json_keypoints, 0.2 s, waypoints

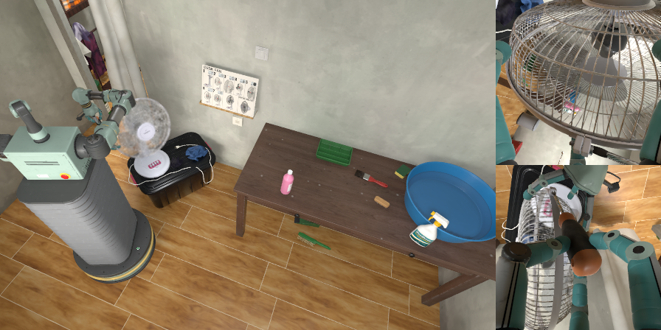R 494 -9 244, 14 -4 -99, 86 50 10, 26, tips 0 -18 145, 21 11 146, -17 13 146. L 512 -63 24, 42 -88 -22, 76 21 62, 142, tips 0 89 142, 72 -42 144, -78 -47 141. Base. Camera -948 -871 1614, 61 -6 -79, -4 -100 4
{"right": {"points": [477.1, -4.5, 362.4, 473.8, -20.8, 241.4, 513.3, 2.1, 245.9], "thumb": [0.0, -18.4, 145.0], "index": [20.5, 10.8, 146.0], "middle": [-17.0, 12.8, 146.2]}, "left": {"points": [461.3, 42.6, 50.2, 573.2, -46.2, 74.3, 450.4, -80.1, -25.9], "thumb": [0.0, 88.6, 142.1], "index": [72.0, -41.6, 144.2], "middle": [-78.4, -47.3, 140.6]}, "base": [0.0, 0.0, 0.000]}

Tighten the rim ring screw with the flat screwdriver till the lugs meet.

{"right": {"points": [472.4, 8.6, 362.4, 478.3, -11.8, 243.3, 508.0, -4.0, 247.4], "thumb": [3.0, 1.6, 135.0], "index": [-25.5, -2.2, 112.0], "middle": [24.2, -6.9, 111.2]}, "left": {"points": [461.5, 41.6, 50.3, 573.5, -47.1, 74.3, 450.8, -80.9, -26.1], "thumb": [0.0, 86.3, 143.4], "middle": [-72.1, -41.4, 144.3]}}
